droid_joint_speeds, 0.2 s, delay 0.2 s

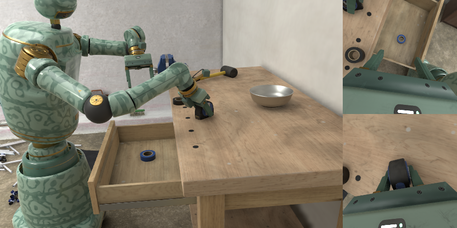R joints 75 36 -46 79 -142 85 -31, 718 -227 180, 47 32 -82, 57 -82 0, 45. L joints 95 13 -70 106 -130 95 -21, 476 -93 270, 8 -51 -86, -99 -15 0, 84. Torso joints 172. Camera 562 -1279 590, 2 93 -36, 100 -5 -6

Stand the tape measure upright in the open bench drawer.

[0.04, 0.01, -0.01, 0.02, 0.02, 0.04, -0.01, 1.00, 0.00, 0.00, 0.00, 0.01, 0.00, 0.00, 0.00, 0.24, 0.000]
